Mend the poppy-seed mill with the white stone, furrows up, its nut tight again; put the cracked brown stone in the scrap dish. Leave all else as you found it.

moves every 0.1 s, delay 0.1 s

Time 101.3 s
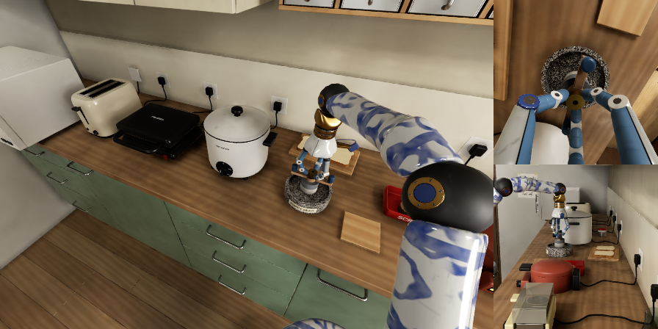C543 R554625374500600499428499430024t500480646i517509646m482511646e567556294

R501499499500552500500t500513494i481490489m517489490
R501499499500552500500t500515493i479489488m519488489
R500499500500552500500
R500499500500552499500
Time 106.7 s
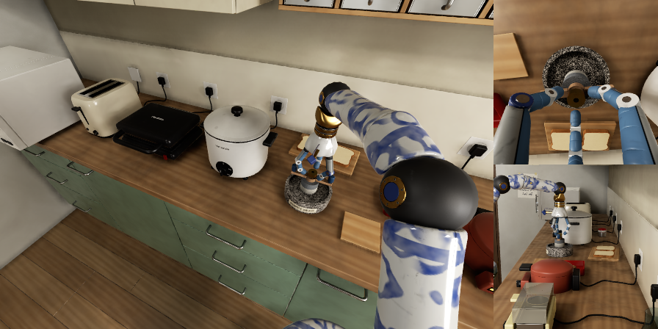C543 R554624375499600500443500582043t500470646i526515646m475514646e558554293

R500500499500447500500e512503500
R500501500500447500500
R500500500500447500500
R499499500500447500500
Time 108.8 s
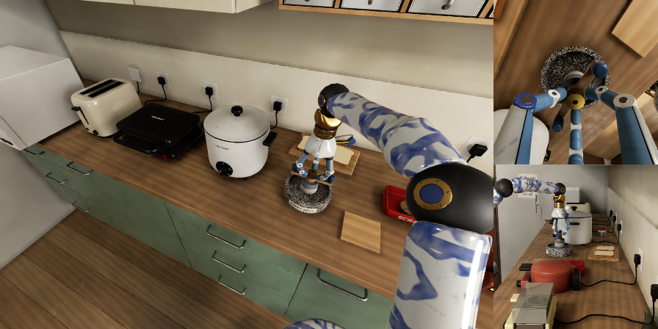C543 R554625374500600500460500409031t500476646i521512645m480512646e569557294

R500500500500514500500t500503501i498499501m502499501
R500500500500527500500t500503500i497498500
R500500500500539500500t500505498i494497498m507496497
R501500499500548500500t500511495i487493494m514491493
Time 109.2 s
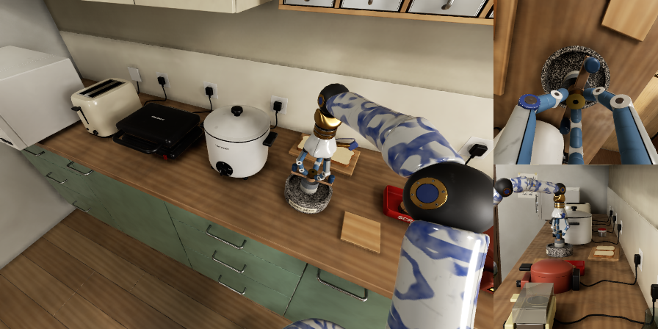C543 R554625375500600500435499424027t500478647i519511646m482511647e568557294

R500499499500552500500t500517491i480489488m520487487
R500499500500552500500t500516492i481491489
R500499500500552500500
R500498500500552500500i481493490m519487489
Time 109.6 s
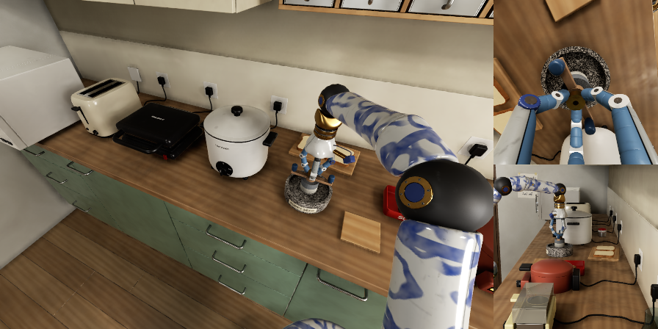C543 R554625374499600500400499492022t500481645i517508645m484511646e564555293

R500498500500553500500m518487489
R500498500500553500500
R500499500500552499500
R500499500500552499500
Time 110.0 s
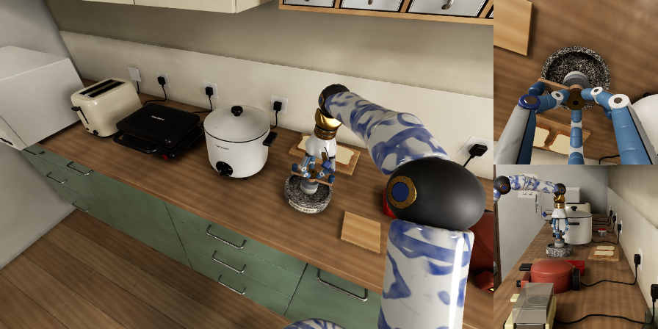C543 R554625374499600500425500566022t500481645i517508645m484511646e560554293

R500498500500552500500
R500498500500552500500
R500499500500552500500i481494490m518486489
R500499500500553500500
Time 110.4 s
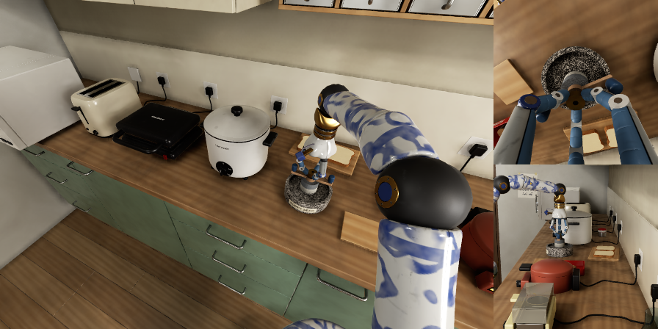C543 R554625374500600499495501600022t500481646i517508645m484511646e556554293

R500498500500553500500
R500498499500552500500
R500499499500552500500
R500499499500552500500
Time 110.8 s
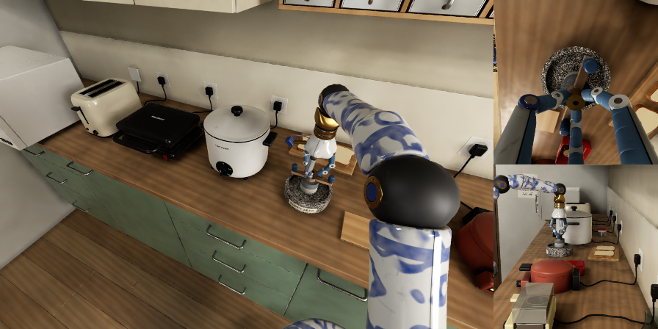C543 R554625374499600500568501573022t500481645i517509645m483510646e552553293

R500498499500552500500
R500498499500552500500
R500499499500552500500i481494490m519485488
R500499499499552500500
